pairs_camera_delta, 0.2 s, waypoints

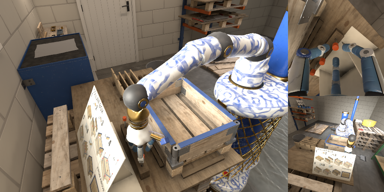R -9 205 603, 5 80 60, -86 34 -38, 35, tips 0 -26 147, 22 13 147, -22 12 147. Base. Camera 823, -4 -80 -60

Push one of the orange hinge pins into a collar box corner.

position x=+2 y=+9 z=+8 grip=-9 thumb thumb_x=+0 thumb_y=+6 thumb_z=+0 index index_x=-4 index_y=-2 index_z=+0 middle middle_x=+4 middle_y=-2 middle_z=+0 | base forward=+0 left=+0 turn_left=+0.0
